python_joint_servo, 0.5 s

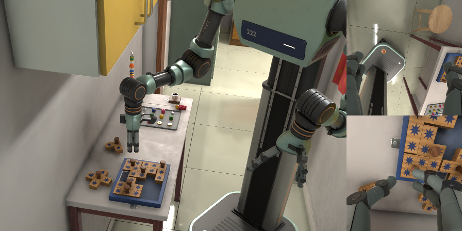R joints 0 13 94 15 -94 -47, 423 -307 97, 1 3 -100, 67 74 3, 26, tips 0 -22 145, 12 21 146, -12 21 147. L joints -12 9 137 -160 114 -36, 343 215 257, 15 -17 -97, 64 -73 22, 126, tips 0 75 145, 12 -74 147, -12 -74 147. Torso joints 789. Base. Camera 1161 544 961, -63 -56 -54, -70 72 6
right.servo_j([0.008, 0.232, 1.642, 0.258, -1.635, -0.813])
right.gripper.move(0.026)
right.move_thumb(0.000, -0.022, 0.145)
right.move_index(0.012, 0.021, 0.146)
right.move_middle(-0.012, 0.021, 0.147)
left.servo_j([-0.217, 0.154, 2.397, -2.801, 1.991, -0.636])
left.gripper.move(0.126)
left.move_thumb(0.000, 0.075, 0.145)
left.move_index(0.012, -0.074, 0.147)
left.move_middle(-0.012, -0.074, 0.147)
torso.move(0.789)
base.move(0.000, 0.000, 0.000)

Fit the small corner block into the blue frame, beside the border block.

right.servo_j([-0.051, 0.514, 1.581, 0.520, -1.524, -0.471])
left.servo_j([-0.216, 0.153, 2.396, -2.803, 1.992, -0.637])
